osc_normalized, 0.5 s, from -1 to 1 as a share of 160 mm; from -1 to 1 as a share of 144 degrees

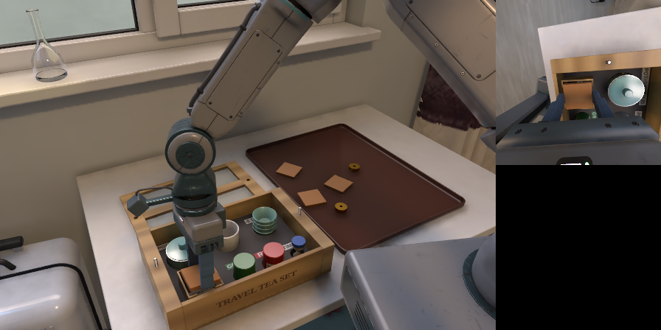R 226 442 85, -17 2 -99, 93 33 -15, 53. Base. Camera -236 413 594, 83 -10 -55, -13 -99 -1

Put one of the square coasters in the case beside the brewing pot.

[-0.007, 0.012, -0.070, -0.024, -0.023, 0.001, 0.19, 0.000, 0.000, 0.000]
